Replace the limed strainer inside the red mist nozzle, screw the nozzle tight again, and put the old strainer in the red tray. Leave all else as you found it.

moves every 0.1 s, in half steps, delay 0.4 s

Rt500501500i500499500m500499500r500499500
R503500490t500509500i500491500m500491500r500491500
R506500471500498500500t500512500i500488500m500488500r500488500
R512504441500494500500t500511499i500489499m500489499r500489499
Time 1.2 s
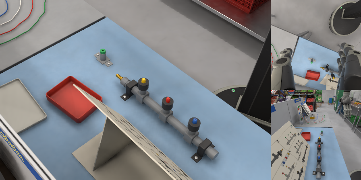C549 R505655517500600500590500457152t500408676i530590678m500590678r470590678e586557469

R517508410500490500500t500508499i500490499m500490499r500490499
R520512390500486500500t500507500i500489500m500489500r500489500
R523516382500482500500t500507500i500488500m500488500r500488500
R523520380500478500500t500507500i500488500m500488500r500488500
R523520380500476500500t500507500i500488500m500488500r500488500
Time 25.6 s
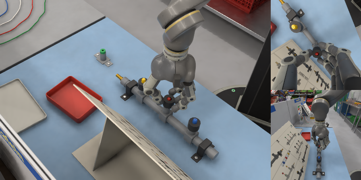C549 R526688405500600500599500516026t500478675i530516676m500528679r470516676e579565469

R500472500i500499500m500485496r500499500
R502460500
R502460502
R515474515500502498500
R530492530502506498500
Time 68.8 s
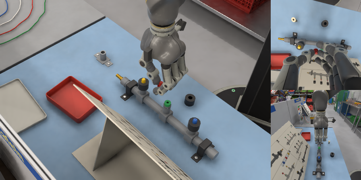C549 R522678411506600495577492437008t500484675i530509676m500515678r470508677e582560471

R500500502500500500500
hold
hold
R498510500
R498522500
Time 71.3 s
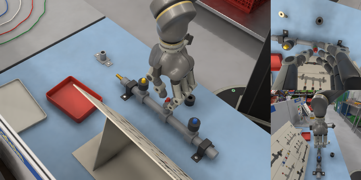C549 R527684406506600495578492438018t500479676i530516677m500520678r470515677e581563468

R560558556502436502500
R560562556502428502500
R554558548500430500500
R537546535500448500500
R522530520500470500500
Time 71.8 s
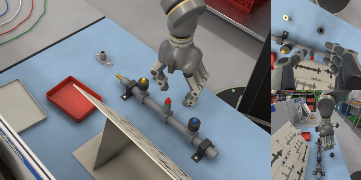C549 R535687414507600497592493462055t500460676i530538678m500538678r470538678e583558473

R511514507500486500500
hold
hold
R502520500t500504500i500495500m500495500r500496500
R504538502t500512500i500488500m500488500r500488500
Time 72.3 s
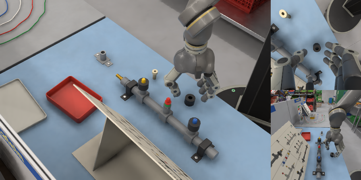C549 R546700424506600501599494510056t500459676i530539678m500539678r470539678e581559478

R502538500i500488500m500488500r500488500
R500528500t500512500i500487500m500487500r500488500
R500518502t500508500i500498500m500498500
R500510500t500504499i500498499m500498499r500498499
Rt500507498i500496499m500496499r500497499
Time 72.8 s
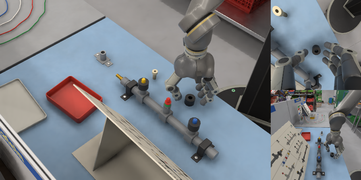C549 R546705424507600501599493510043t500465676i530532678m500532678r470532678e580561477

Rt500509496i500493498m500491497r500495498
Rt500509497
Rt500509497i500496499m500491498r500496499
Rt500508498m500490498
Ri500498500
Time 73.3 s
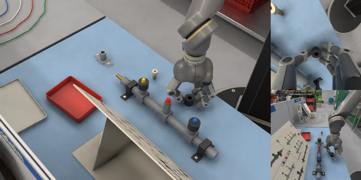C549 R546709424507600501599493510028t500474675i530523678m500526678r470523677e578564476

Rm500488497r500499500
R500494500r500499500
R500482500
R498456498500498500500
R494430494
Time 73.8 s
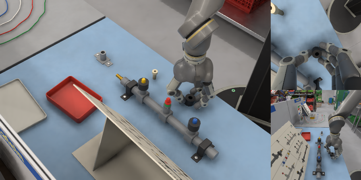C549 R546709424506600501599494510027t500476675i530518676m500527679r470519676e578564476

R481416483500494500500
R468414470500492498500
R453422457502490498500
R444438450502488500500
R442458444500490500500
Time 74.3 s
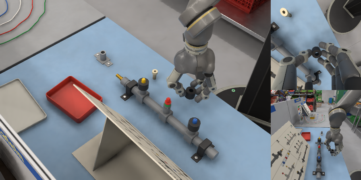C549 R545697423506600500599494512027t500476675i530517676m500526679r470518676e581559478

R442476446500492500500
R457492461500494500500
R474504476500496500500
R489504491
R498502498
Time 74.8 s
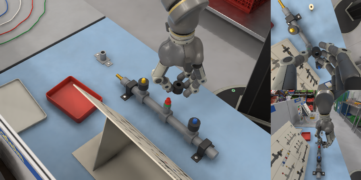C549 R531679410507600501597493521027t500476675i530517676m500526679r470518676e582559475

hold
hold
R498514500
R498528500
R500532500
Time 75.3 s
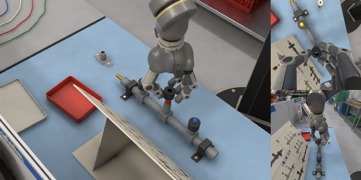C549 R526679405507600502597493524027t500476675i530517676m500526679r470518676e579565470

R502530500
R502524500i500499500m500487496r500499500
R500520498
R500516500
R500512500
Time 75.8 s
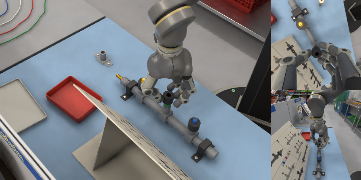C549 R526685406507600502597493524027t500476675i530517676m500526679r470518676e578567470

hold
hold
R500502500500542502500
R500502502500586504500
R500502504500602504500e532470468
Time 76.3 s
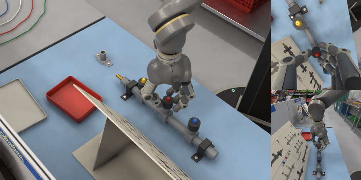C549 R526690405507600502597493524026t500476675i530516676m500526678r470517676e576570469

R500502504500602502500e537468459
R502502502500602504500
R502502502502602504500
R502502502502602502500
R502502502502602502500
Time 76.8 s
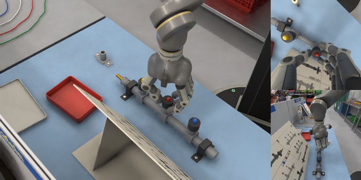C549 R526690406505600498593495463026t500476675i530516676m500526678r470517676e580566465

R502502502504602500500t500509498i500499500m500487497r500499500
R502502500504604500500
R502502500504606500500
R504502500504606500500
R502502500502606500500t500510497i500499500m500486497r500499500
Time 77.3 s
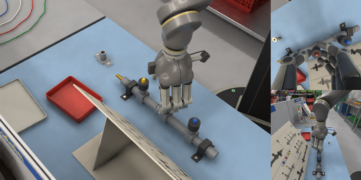C549 R527690406500600497519497402026t500476675i530516676m500526678r470517676e588561457

R502502498502606500500
R502502498500606498500
R502504498500606498500
R502504498500606500500
R502502498502606500500
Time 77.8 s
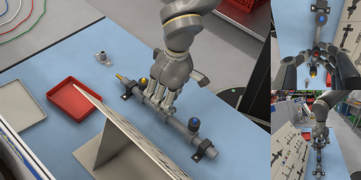C549 R527690406499600499425499434026t500475676i530515676m500525678r470516676e594560447

R502502498500606498500
R500504496500606498500
R500502496500606500500
R500502496500606500500
R500504498500606500500
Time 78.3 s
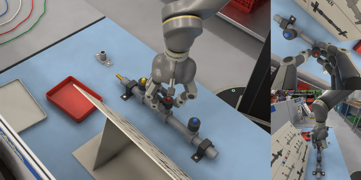C549 R527690406499600500405500530026t500475676i530515676m500525678r470515676e601562437

R498504498500606500500
R498502498498606500500
R498500498498606500500
R498500498500606500500
R496498498500606500500
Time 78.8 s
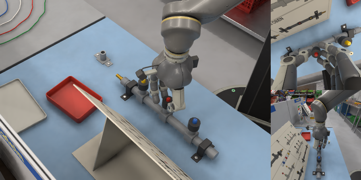C549 R527690405500600500478500598026t500475676i530515676m500525679r470515676e607567428

R498498500498606500500
R498498502498606500500
R498496502500604500500
R498496502500606500500
R498496502500578502500
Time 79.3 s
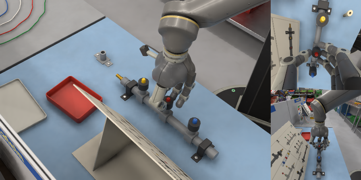C549 R526690405500600500573500568026t500476676i530515676m500526679r470515676e613576418

R500496500500532502500
R500496500500506500500t500508497i500501500r500501500
hold
Rm500487495
R500498500t500504499m500494498
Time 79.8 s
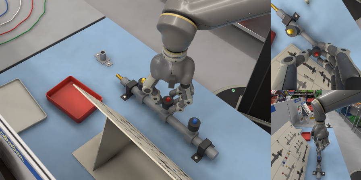C549 R526689406500600500599500489027t500476676i530515676m500526679r470515676e618585411

R502504500t500499500i500499500m500501500r500499500
R504504500t500498500i500501500m500501500r500501500
Rt500497500i500503500m500503500r500503500
R502502500500472500500t500496500i500505500m500504500r500505500
R500502500500426500500t500492500i500512501m500508500r500511501
R500500500500400500500t500491499i500512501m500504499r500512501
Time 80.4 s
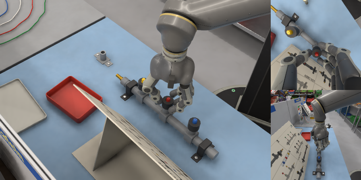C549 R526690406500600500599500489028t500476676i530516676m500527679r470516676e618585411

R500500500500394500500t500495499i500510501m500501499r500510501
R500500500500394500500t500498500i500506501r500506501
R500498500500394500500
R500498500500394500500
R502500500500394500500t500501500m500499500
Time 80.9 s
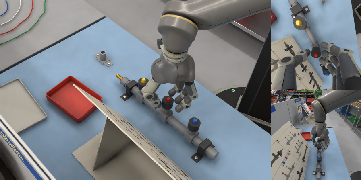C549 R526690406500600500593500536042t500468676i530525677m500533679r470525677e616580415

R502500500500396500500
R500498500500396500500
R500498502500394500500
R500500500500394498500
R500500500500394498500
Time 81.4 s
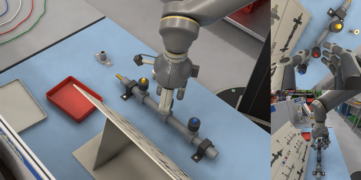C549 R527690405500600500516500599043t500466676i530531678m500532678r470531678e610571423

R500500500500396500500
R502500502500396500500
R500498502500394500500
R500500502500394498500
R500500500500394498500
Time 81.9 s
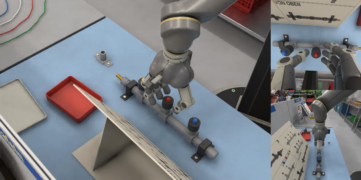C549 R527690405500600500423500564042t500466676i530531678m500532678r470531678e603565433

R500500500500394500500
R500500500500396500500
R500500500500394500500
R500498500500394500500
R500500502500396498500
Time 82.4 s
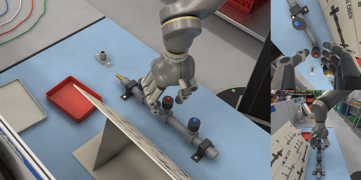C549 R527690406500600500406500467042t500466676i530531678m500532678r470531678e597562442

R500500500500394498500
R498500500500394500500
R500500500500394500500
R500500500500394500500
R500500500500396500500
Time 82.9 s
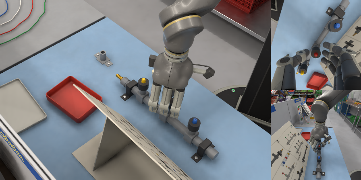C549 R527690406500600500480500402042t500466676i530531678m500532678r470531678e591561451

R500500500500396500500
R500500500500394500500
R500500500500394500500
R500500500500396500500
R500500500500424500500
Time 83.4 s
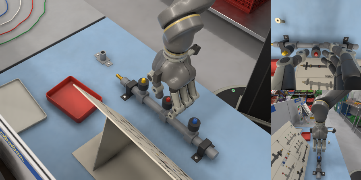C549 R527690406500600500574500433042t500466676i530531678m500532678r470531678e585562459

R500500500500468498500
hold
R500500498500500500500
Rt500501500i500499500m500499500
Rt500509500i500491500m500490500r500492500
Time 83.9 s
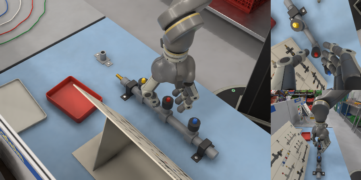C549 R527690406500600500598500521042t500466676i530531678m500532678r470531678e581564466

R498500500t500502500i500499500m500499500r500500501
Rt500506498i500497499m500497499r500497499
R498500500t500505500i500495500m500499500r500495500
Ri500495500m500499500r500495500
hold
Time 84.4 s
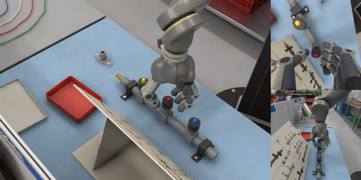C549 R526690405500600500597500524039t500468676i530529678m500530678r470530678e580565466

R500500500500506500500t500501500i500496500r500495500
R500500500500514500500t500503499i500499500m500497499r500499500
R500500500500542500500t500508497i500497499m500494498r500497499
R500500502500578500500t500512496i500496498m500492498r500496498
R500500502500600500500
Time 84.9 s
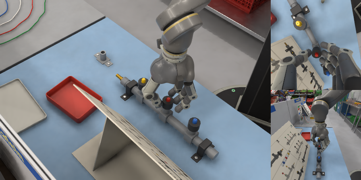C549 R526690405500600500597500524031t500474676i530523678m500528678r470524678e580565466

R502500502500606500500i500496499m500491498r500496499
R504498502500606500500t500510497m500490498
R504498502500604500500
R504500500500604500500r500499500
R504500500502604500500t500510497i500499500m500489498r500499500
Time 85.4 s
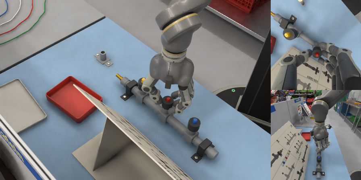C549 R526690406500600500595500470027t500477675i530518676m500528678r470519676e583563463

R504500498502604500500
R504500498500606500500i500499500m500489497r500499500
R504500498500606502500t500511496i500499500
R504500496500604502500m500489497r500499500
R502500496500604500500
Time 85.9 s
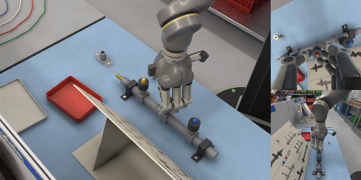C549 R526690407500600500524500403027t500478675i530516676m500528678r470516676e588561455

R502500496500604500500
R500500496500606500500
R500500496500606500500
R500500496500604500500
R498500496500604500500
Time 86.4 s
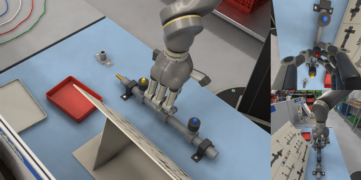C549 R527690406500600500429500429027t500477675i530515676m500527679r470515676e594561447

R498500496500604500500
R498500496500604500500
R496500498500604500500
R496500498500606500500
R496500498502606500500
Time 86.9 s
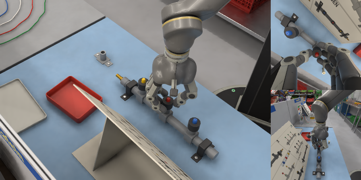C549 R528690406500600500403500524027t500477675i530515676m500527679r470515676e601563437

R496500500502604500500
R496500502500604502500
R496500502500604502500
R498500502500604500500
R498500504500604500500
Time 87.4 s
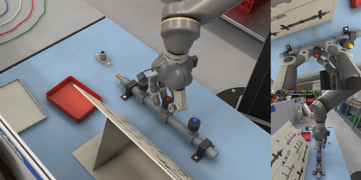C549 R527690405500600500470500596027t500478675i530515676m500528679r470515676e607568428

R498500504500606500500
R498500504500606500500
R500500504500604500500
R502500504500604500500
R502500504500576500500
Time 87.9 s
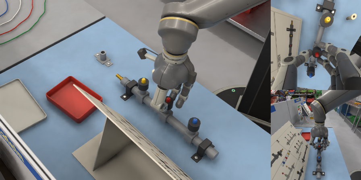C549 R526690405500600500566500575027t500478675i530515676m500528679r470515676e613576418

R502500502500532500500
hold
hold
R504500500t500508498i500499500m500491498
R506500500t500502499i500499500m500497499
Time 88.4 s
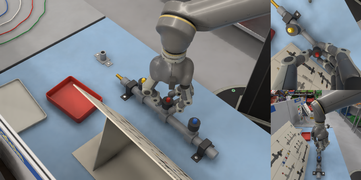C549 R526691406500600500600500491027t500478675i530515676m500528679r470515676e618585411

Rt500499500i500501500m500501500r500501500
R506500500500492500500t500498500i500503500m500503500r500503500
R504500500500454500500t500498499i500505500m500504500r500504500
R502500500500412500500t500497499i500507500m500505500r500506500
R502500500500394500500t500492499i500513501m500506499r500512501
R502500498500392500500t500491500i500512502m500502500r500512502
